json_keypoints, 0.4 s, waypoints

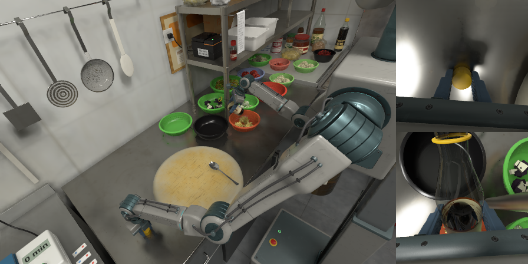R 702 -243 966, 43 19 -88, 69 -70 18, 59. L 594 584 816, 0 0 -100, 0 -100 0, 30. Camera 58 676 1715, 56 -52 -64, -75 -66 -12
{"right": {"points": [651.2, -265.0, 1072.4, 675.3, -214.8, 959.0, 729.6, -270.5, 973.5]}, "left": {"points": [593.8, 583.7, 935.8, 593.9, 558.9, 815.7, 594.0, 608.9, 815.8]}}

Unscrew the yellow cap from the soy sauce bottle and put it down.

{"right": {"points": [651.3, -264.4, 1073.3, 678.7, -217.9, 960.7, 726.2, -266.6, 973.4]}, "left": {"points": [593.2, 583.9, 933.8, 593.0, 543.8, 813.9, 593.3, 623.8, 813.8]}}
